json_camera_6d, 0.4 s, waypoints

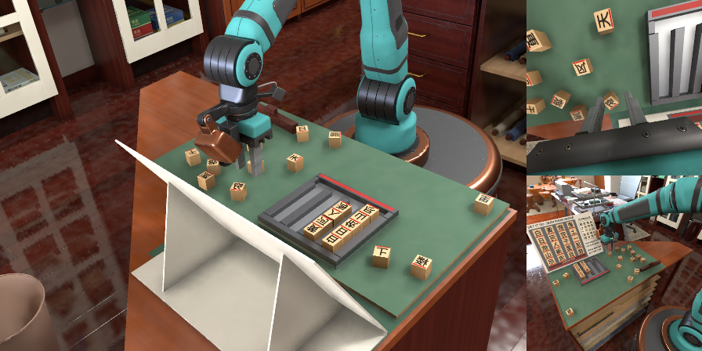R -29 -19 1137, 11 81 57, 71 34 -61, 36. Camera 1430, -9 -81 -58
{"arm": {"position": [-0.029, -0.019, 1.137], "rotation": [0.693, -0.474, 0.543, 0.713, 0.340, -0.613], "gripper": 0.036}}

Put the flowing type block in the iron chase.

{"arm": {"position": [-0.118, -0.027, 1.178], "rotation": [0.686, -0.477, 0.550, 0.722, 0.346, -0.600], "gripper": 0.035}}
